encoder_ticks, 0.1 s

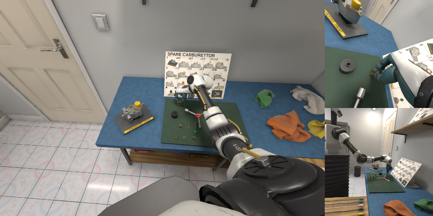R joints 29 30 70 52 -70 -43, 560 -401 60, 4 2 -100, 86 50 5, 2, tips 15 37 125, 24 53 126, 6 55 125, -10 40 64, -21 39 57. Torso joints 395. Base. Head -26 49. Camera 68 -39 694, 58 -28 -76, -43 -90 0
2383,2387,2840,2642,1250,1564,2,15,37,125,24,53,126,6,55,125,-10,40,64,-21,39,57,395,0,0,2048,1756,2603

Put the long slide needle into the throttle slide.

2383,2387,2840,2642,1250,1563,0,16,41,123,24,50,125,6,54,125,-10,40,62,-21,39,56,395,0,0,2048,1757,2603
